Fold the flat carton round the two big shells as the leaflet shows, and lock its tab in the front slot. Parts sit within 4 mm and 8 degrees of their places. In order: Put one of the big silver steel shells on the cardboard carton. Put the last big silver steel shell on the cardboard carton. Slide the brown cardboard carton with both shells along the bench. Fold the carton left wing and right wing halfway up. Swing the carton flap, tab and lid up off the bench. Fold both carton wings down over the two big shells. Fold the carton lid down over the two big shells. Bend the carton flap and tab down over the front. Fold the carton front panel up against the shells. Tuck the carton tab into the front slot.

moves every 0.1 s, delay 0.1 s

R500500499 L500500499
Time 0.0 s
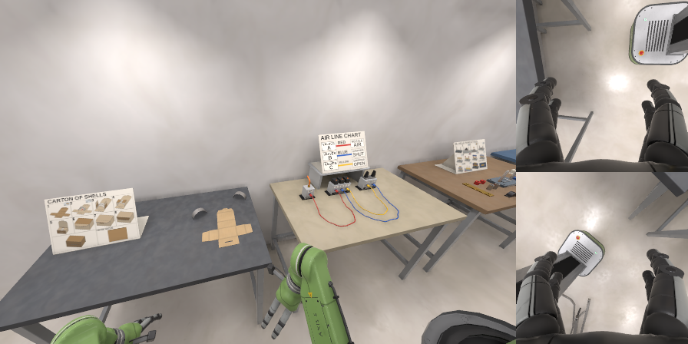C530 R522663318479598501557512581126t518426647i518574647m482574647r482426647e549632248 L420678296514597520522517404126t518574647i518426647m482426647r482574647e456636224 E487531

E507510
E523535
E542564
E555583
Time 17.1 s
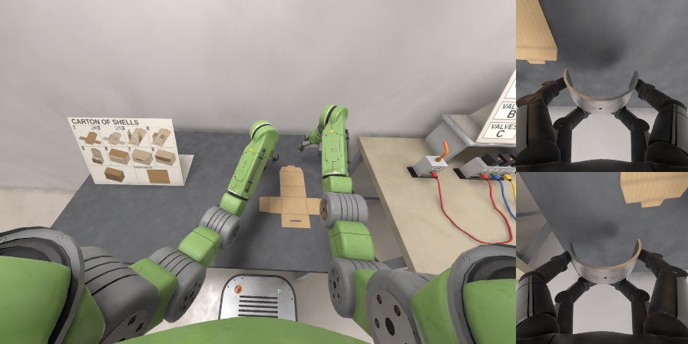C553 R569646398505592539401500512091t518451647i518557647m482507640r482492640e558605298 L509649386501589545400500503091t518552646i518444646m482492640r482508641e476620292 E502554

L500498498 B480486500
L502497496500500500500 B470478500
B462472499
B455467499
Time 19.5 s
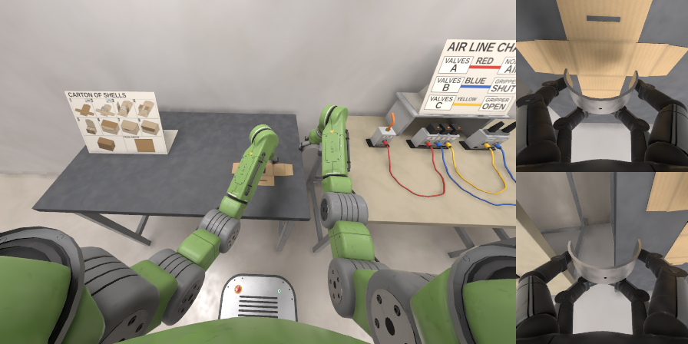C553 R569646397505592539401500512091t518451647i518557647m482507640r482492640e558605298 L508655383501590545400500503091t518552646i518444646m482493639r482508641e475622290 E502554

L499508493
hold
hold
hold
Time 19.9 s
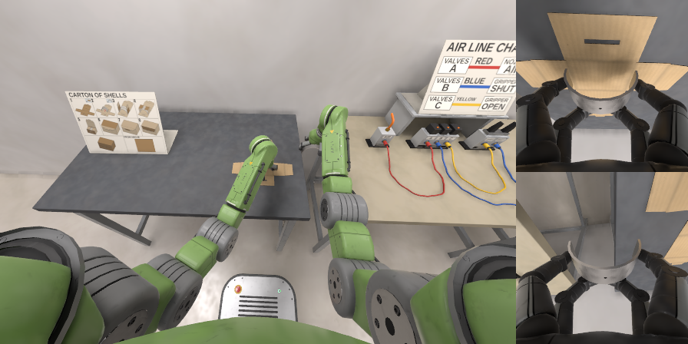C553 R569646398505592539401500512091t518451647i518557647m482507640r482492640e558605298 L508660381501589545400500503091t518552646i518444646m482493639r482508641e474626286 E502554

hold
hold
L500505500
L500512502
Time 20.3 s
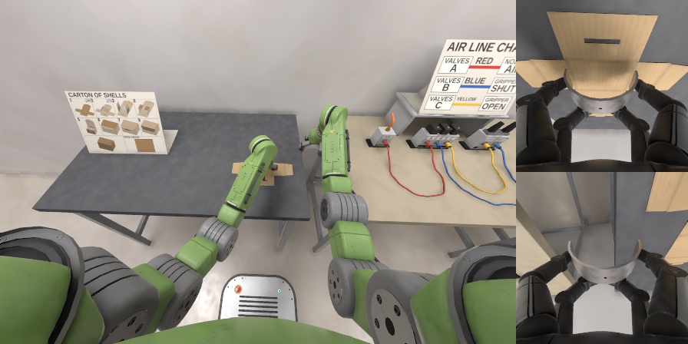C553 R569646398505592539401500512091t518451647i518557647m482507640r482492640e558605298 L508660381501589545400500503091t518552646i518444646m482493639r482508641e474626286 E502554

L500512502
L500509501t500483500i500524500
Lt500494500i500508501
L499501498t500501500i500499500m500499500r500501500
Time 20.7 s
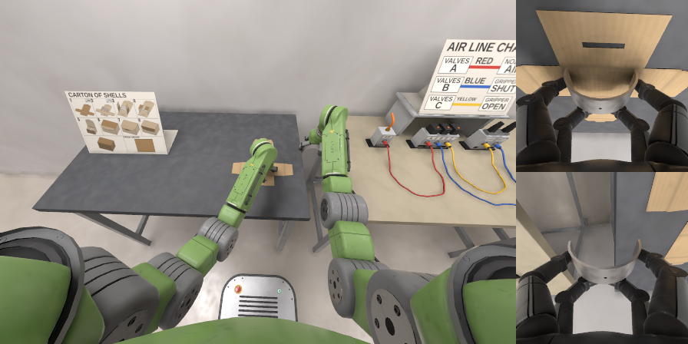C553 R569646398505592539401500512091t518451647i518557647m482507640r482492640e558605298 L509665382501589545400500503092t518552646i518444646m482493639r482508641e474626286 E502554

Lt500502500i500499500r500502500
Lt500502500i500499500m500498500r500503500
Lt500502500i500499500m500497500r500503500
Lt500505500i500495500m500490502r500509502
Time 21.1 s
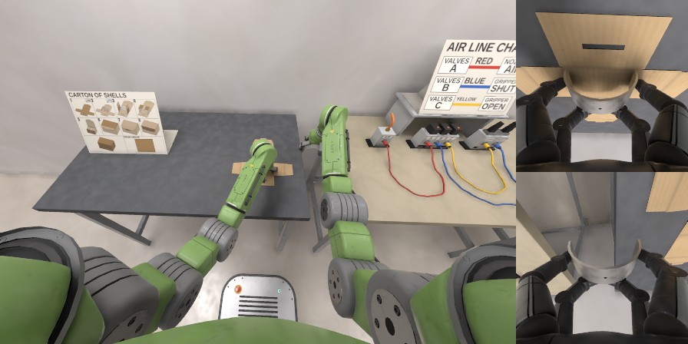C553 R569646398505592539401500512091t518451647i518557647m482507640r482492640e558605298 L509665382501589545400500503097t518554646i518442646m482492639r482510641e474627286 E502554

L499499499t500508500i500489500m500471506r500523505
Lt500512500i500485500m500458506r500536505
Lt500514500m500459504r500542504
Lt500509500m500469501r500534501
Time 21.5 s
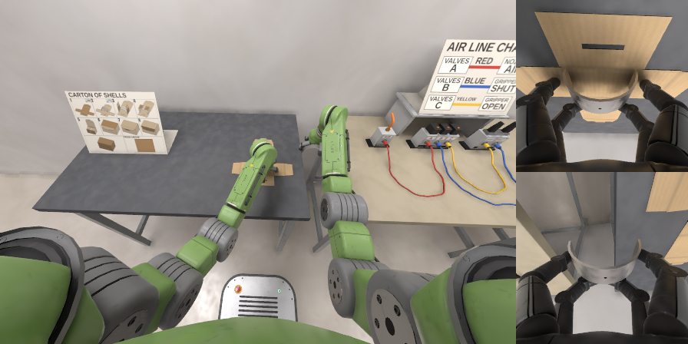C553 R569646398505592539401500512091t518451647i518557647m482507640r482492640e558605298 L509665382501589545400500503120t518565646i518429646m482461646r482536646e474627286 E502554

Lt500502500r500521500
Lt500497500m500491500
Lt500495500i500501500
Lt500496500i500502500
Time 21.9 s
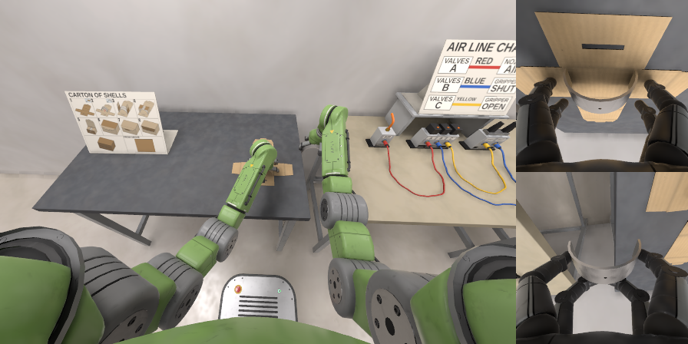C553 R569646398505592539401500512091t518451647i518557647m482507640r482492640e558605298 L509665382501589545400500503126t518568646i518426646m482437646r482563647e474627286 E502554

Lt500496500i500504500
Li500504500
Li500504500r500501500
Li500504500
Li500504500
Li500504500
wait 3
L500488500
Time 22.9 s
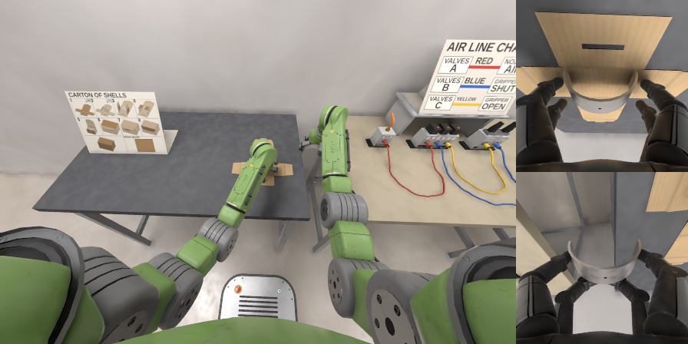C553 R569646398505592539401500512091t518451647i518557647m482507640r482492640e558605298 L509665382501589545400500503112t518564646i518436647m482436646r482564647e474627286 E502554

R497499498 L499475499
R485499498 L498463497
R470499498500499500500 L495459493t500498500i500503500m500503500r500498500
R458498498500498500500 L485465480497496498500t500492500i500508500m500509500r500492500
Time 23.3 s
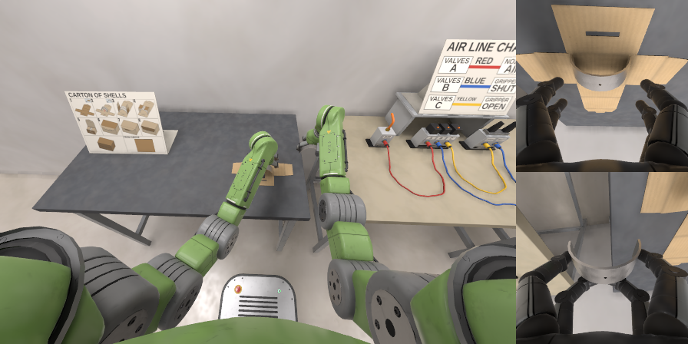C553 R564646397505592539401500512091t518451647i518557647m482507640r482492640e557605298 L508654381501589545400500503112t518564646i518436647m482436646r482564647e474624287 E502554

R451499497500498500500 L473477465494492496500t500494500i500502500m500502500r500499500
R448499497500498500500 L467489457493491495500t500495501i500508501m500508501r500492501
R449500497500498500500 L465498455493490496500t500502500i500502500m500502500r500499500
R450500498500498500500 L465505454492490496500t500499500i500505500m500505500r500496500
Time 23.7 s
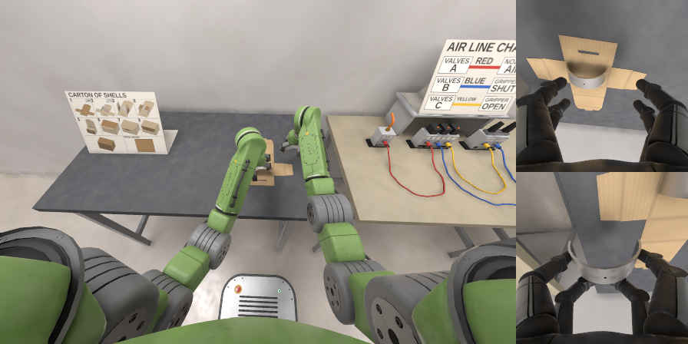C553 R544646397504592539400500509091t518451647i518557647m482507640r482492640e549606297 L497645366502592539400506493099t518557647i518442647m482442647r482558647e469624281 E502554

R450501497500498501500 L466509454491490496500i500503499m500503499r500498499
R450503497500498501500 L467513455491489497500t500496500i500503500m500503500r500497500
R451506497500498500500 L467515455492489498500t500496500r500497500e483505465
R456514495500498500500 L467516456492489498500i500507501m500507501r500494501e485505464
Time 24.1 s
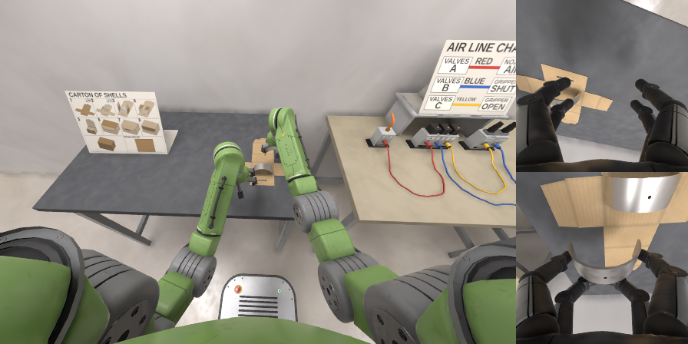C553 R522648396503592538400500506091t518451647i518557647m482507640r482492640e540606299 L483650347502596529403510476093t518556647i518447647m482447646r482555647e461627266 E502554

R464522494 L467517456492489497500t500490500i500517500m500517500r500484500e486503463
R480525494501499501500 L467518456492489498500t500501500i500501500m500501500r500499500e489501461
R494523495 L468519455492489498500t500501500i500495499m500494499r500504499e492500461
R501514496e501503497 L469519455492489498500m500490500e495500462
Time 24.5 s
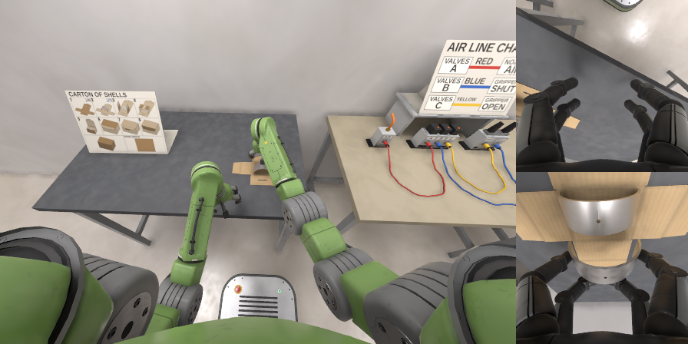C553 R510657395502592539400501505091t518451647i518557647m482507640r482492640e534608298 L469657328502598520409510460079t518550647i518455647m482455647r482546647e455628249 E502554

R502504498 L470519457492490499500
L475516464493492500500m500498500
L482511474495494500500
L491506486497496500500
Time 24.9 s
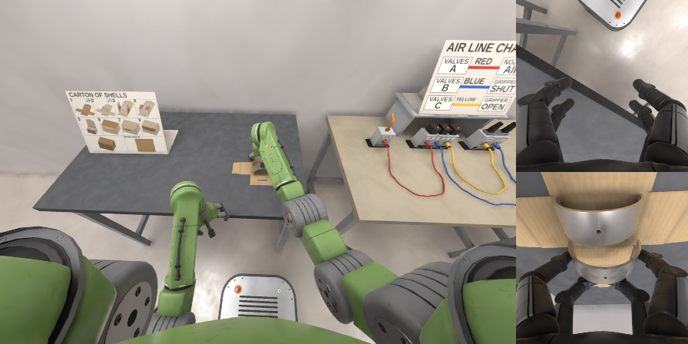C553 R509660395502592539400500504091t518451647i518557647m482507640r482492640e534609298 L457664312503599510415508448089t518553647i518448646m482447647r482553647e454628234 E502554

hold
hold
L500500499
hold
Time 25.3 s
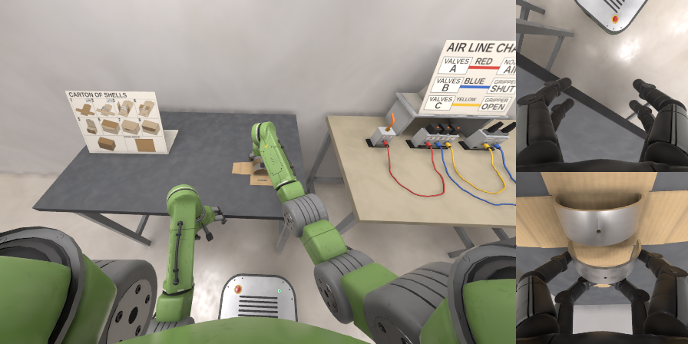C553 R510660394502592539400500504091t518451647i518557647m482507640r482492640e534609297 L455665309502600509416507446089t518553647i518448646m482447647r482553647e455628231 E502554

hold
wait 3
R502500500
L501500499
hold
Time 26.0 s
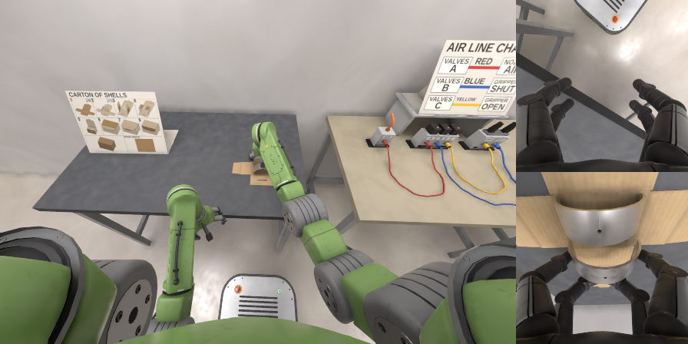C553 R510660395502592539400500504091t518451647i518557647m482507640r482492640e534609297 L455665309502600509416507446089t518553647i518448646m482447647r482553647e455628231 E502554

hold
R501504495500499500500
R502509491
R502511491
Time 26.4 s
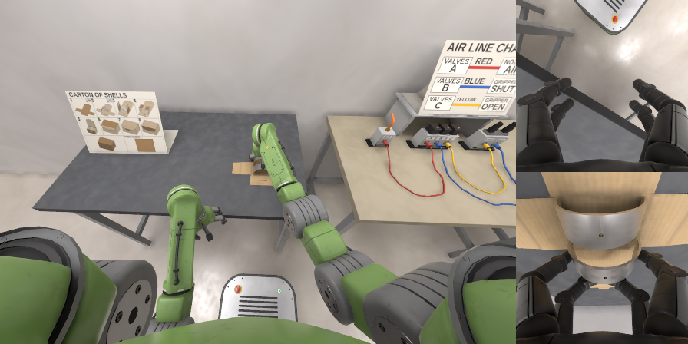C553 R510662393501592539400500503091t518451647i518557647m482507640r482492640e535609297 L455666309502600509416507446089t518553647i518448646m482447647r482553647e455628231 E502554

R501507495
R500504498
R500501499
hold
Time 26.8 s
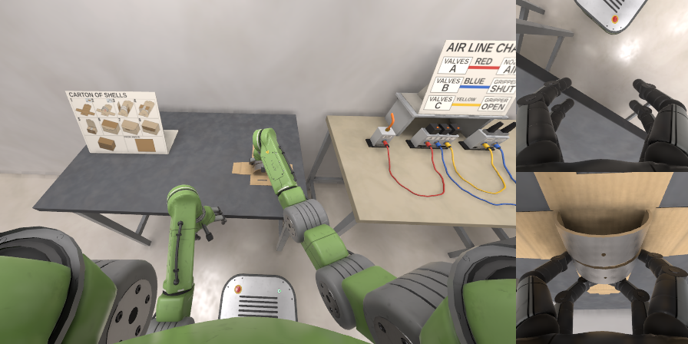C553 R510665392501592539400500503091t518451647i518557647m482507640r482492640e535612295 L455666310502600509416507446089t518553647i518448646m482447647r482553647e455628231 E502554

hold
Rt500518499i500471500m500502501r500498501
Rt500508502i500482502m500517507r500484507
Rt500491503i500499503m500533510r500465510
Rt500481501i500511501m500556507r500448508
Rt500478499i500516499m500550501r500450501
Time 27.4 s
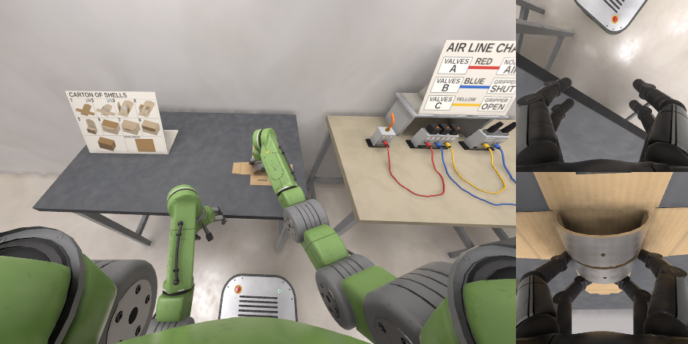C553 R510665392501592539400500503093t518448648i518557648m482520647r482479647e535612295 L455666310502600509416507446089t518553647i518448646m482447647r482553647e455628231 E502554

Rm500536496r500465496
Ri500508498m500518495r500481495
Rt500498499
hold
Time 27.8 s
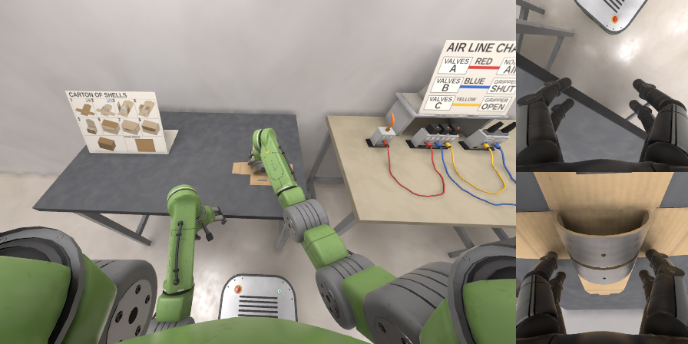C553 R510665392501592539400500503126t518427647i518572647m482570648r482430648e535612295 L455666310502600509416507446089t518553647i518448646m482447647r482553647e455628231 E502554

hold
R500501514
R499503527
R499504522
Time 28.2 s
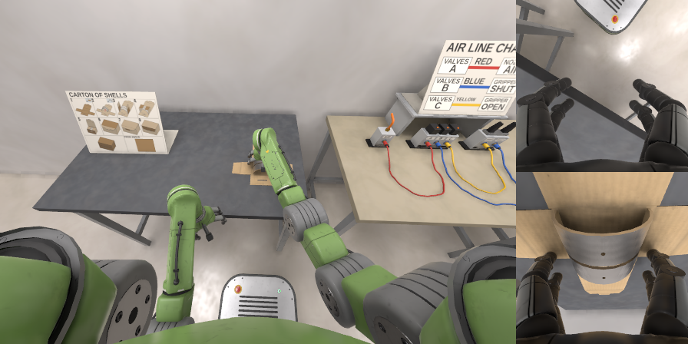C553 R510665395501592539400500503126t518426646i518573646m482574646r482426647e535611298 L455665310502600509416507446089t518553647i518448646m482447647r482553647e455628231 E502554

R500506508
R501503498
R501501494
R500501493
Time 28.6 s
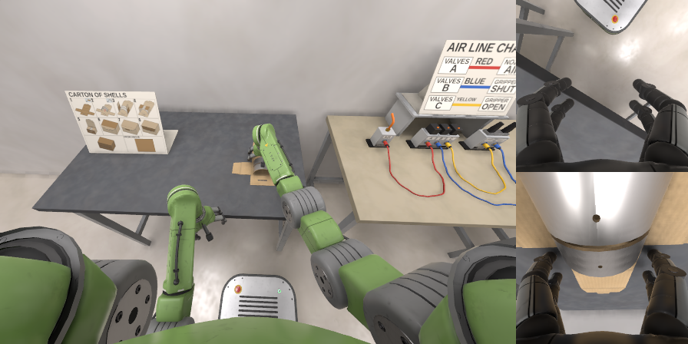C553 R510667400501592539400500503126t518426646i518574646m482574646r482426647e534608302 L455666309502600508416507446089t518553647i518448646m482447647r482553647e455628231 E502554

R500502493i500499501
R500501491
R500501488
R500501484t501501501
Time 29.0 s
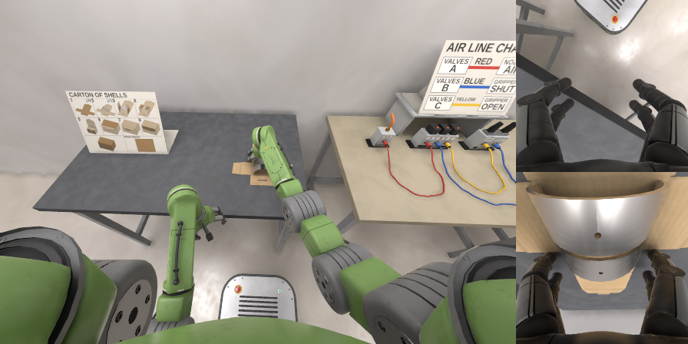C553 R510667398501592539400500503126t518425646i518575646m482574646r482426647e534609300 L455666310502600509416507446089t518553647i518448646m482447647r482553647e455628231 E502554

R499501480
R499502475
R499502472
R499502468
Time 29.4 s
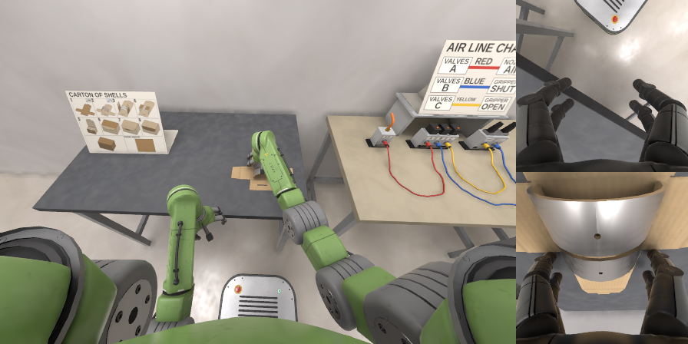C553 R509667390501592539400500503126t518425647i518574647m482574646r482426647e535614293 L455666310502600509416507446089t518553647i518448646m482447647r482553647e455628231 E502554

R498502465t501502500
R498502461
R498502457
R498502454i500498501
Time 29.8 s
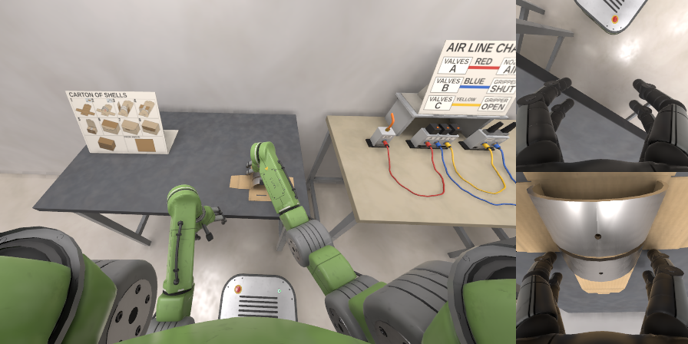C553 R508667376501592540400500503126t518426646i518574647m482574646r482426647e538620281 L455666310502600508416507446089t518553647i518448646m482447647r482553647e455628231 E502554

R498502452
R498502455
R498502458t500502501
R498502464
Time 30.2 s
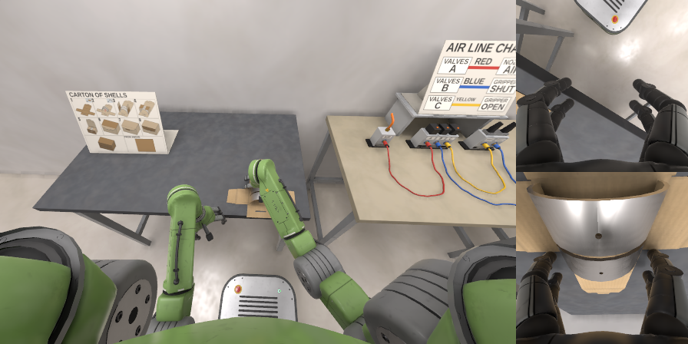C553 R507667357501592540400500503126t519426646i518574647m482574646r482426647e542624265 L455666310502600509416507446089t518553647i518448646m482447647r482553647e455628232 E502554

R499502469e509500478
R499502475i500498500e508499483
R499502480t501501501e506500487
R500502486i500498500e504500491 Le500501500
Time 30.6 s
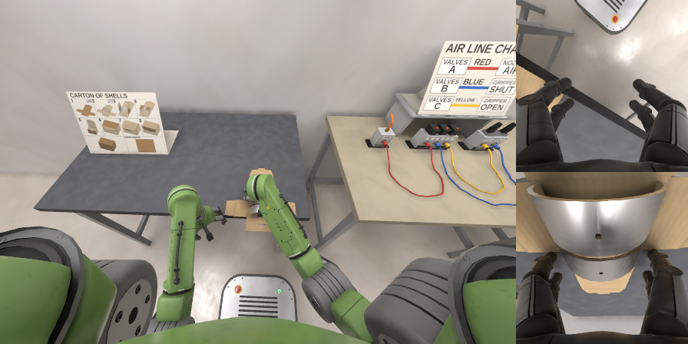C553 R507668344501592540400500503126t518426647i518574647m482574646r482426647e546626256 L455666310502600509416507446089t518553647i518448646m482447647r482553647e455628232 E502554

R500502491
R500502495
Ri500498501
hold
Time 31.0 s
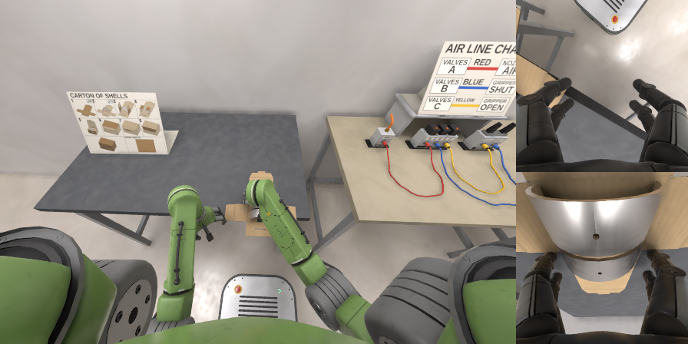C553 R506668340501592539400500503126t518426647i518574646m482574646r482426647e548626253 L455666310502600509416507446089t518553647i518448646m482447647r482553647e455628232 E502554

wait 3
R501502499
Rt501502500
R501502498
hold
R500499498500501500500
R501487501498503501500
R503473505497506503500t500504500i500496501m500496500r500503500
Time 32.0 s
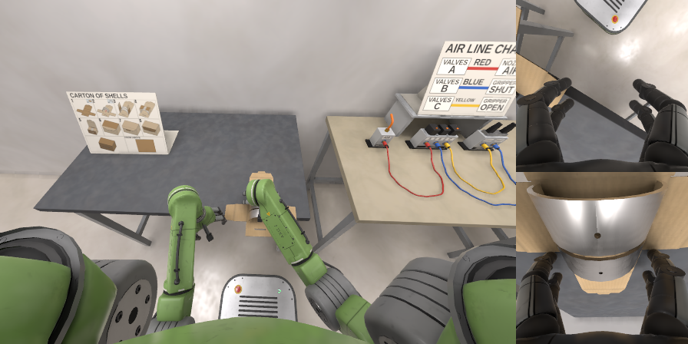C553 R507668340502592539400500504126t519426646i518574646m482574646r482426647e548626253 L455666310502600509416507446089t518553647i518448646m482447647r482553647e455628231 E502554

R514465506496509504500t500505500i500495500m500494500r500505500
R528467503495510504500t499507500i500493500m500492500r500507500
R540479499494510504500t500510500i500490499m500489500r500511500
R548491495494510504500t500510500i500490499m500488500r500511500
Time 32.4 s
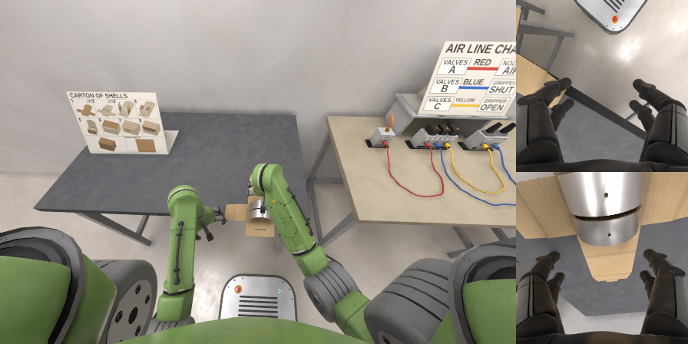C553 R513655342501594533401495515120t519432647i518568647m482568647r482431647e547621257 L455666310502600509416507446089t518553647i518448646m482447647r482553647e455628231 E502554

R550500489494511503500i500490500m500488500r500511500
R549503483494511502500t500505500i500496500m500495500r500504500
R544506475494511502500t500505500i500495500m500496500r500504500
R539509469494511502500t500498500i500496500m500495500r500504500
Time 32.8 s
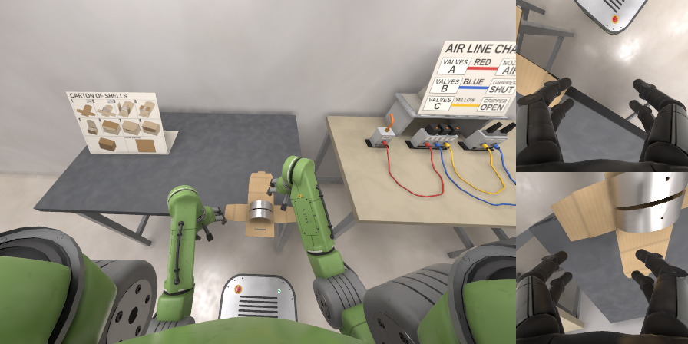C553 R533654338500597525405492531098t519443647i518557647m482555647r482443647e551620252 L455666310502600509416507446089t518553647i518448646m482447647r482553647e454628231 E502554

R532511462494511502500t500505501i500482500m500481500r500518500
R527513458494511502500t500500499i500499500m500499500r500502500
R524514455494511501500t500505500i500494500m500496500r500506500
R521515457493511501500t500501499i500507500m500509500r500493500e498505467
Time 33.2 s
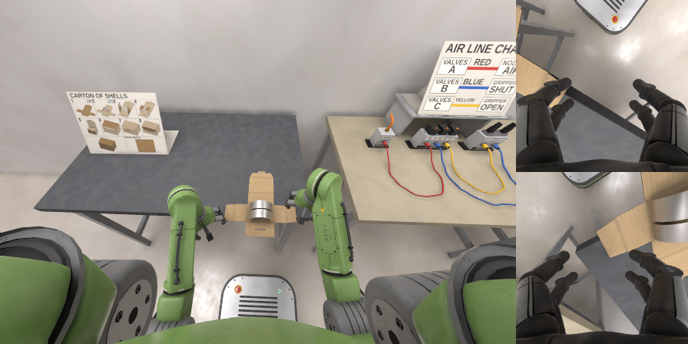C553 R547658322499598517412491546084t519446647i518546647m482544647r482454647e553621239 L455666310502600509416507446089t518553647i518448646m482447647r482553647e454628232 E502554

R516519465494510501500e497510476 L500501500e500502501
R511523475495508501500 L500504500
R505526487 L500514500
R500528495 L502523500
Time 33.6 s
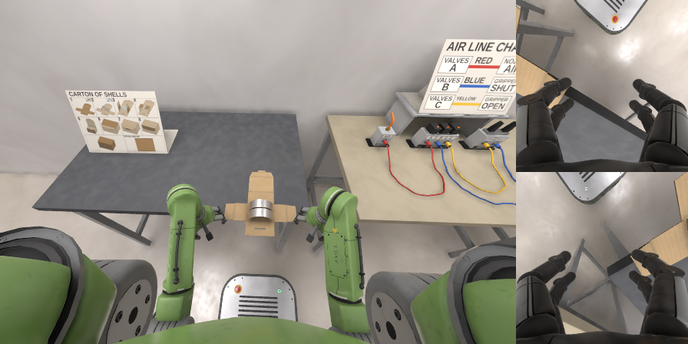C553 R554663309498599511419492558088t519447647i518551647m482551647r482448647e552622227 L455665310502600509416507446089t518553647i518448646m482447647r482553647e454627232 E502554

R495518499499501499500 L506518500
R491505500 L509505499
R493495500500500500500e503503502 L507494499
R495489499 L505488499
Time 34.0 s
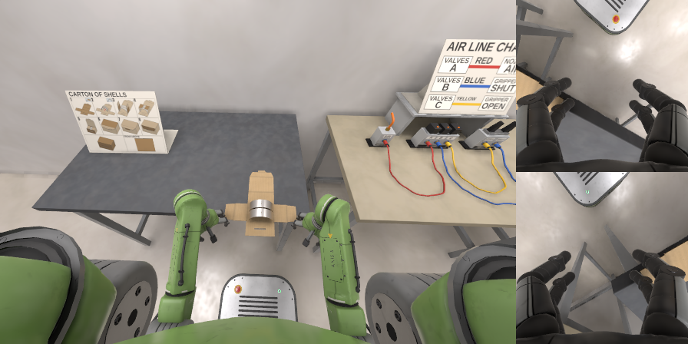C553 R553672306499600509421494561089t519447646i518552647m482551647r482447647e553625226 L457672310502600508416506446089t518553647i518448646m482449647r482553647e454630230 E502554

R495485499m500505499 L504486499m500495499
R494484499m500507499 L505484499m500493499
R493484500m500509499 L507484499m500492499
R490485500m500510499 L510485500m500491499
